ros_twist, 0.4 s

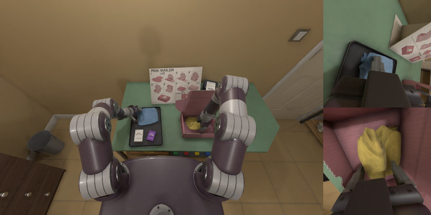R 440 -289 790, 12 -3 -99, 99 0 12, 78. L 579 173 782, 61 -44 -66, 12 -77 62, 0. Base. Head 0 54. Camera 16 0 1603, 58 0 -81, 0 -100 0

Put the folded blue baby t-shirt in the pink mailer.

right_twist: {linear: {x: 0.000, y: 0.000, z: 0.015}, angular: {x: 0.00, y: 0.02, z: 0.01}}
right_gripper: {position: 0.094}
left_twist: {linear: {x: 0.000, y: 0.000, z: 0.000}, angular: {x: 0.00, y: 0.00, z: 0.00}}
left_gripper: {position: 0.000}
cmd_vel: {linear: {x: 0.000, y: 0.000}, angular: {z: 0.000}}
head: {pan: 0.00, tilt: 0.00}
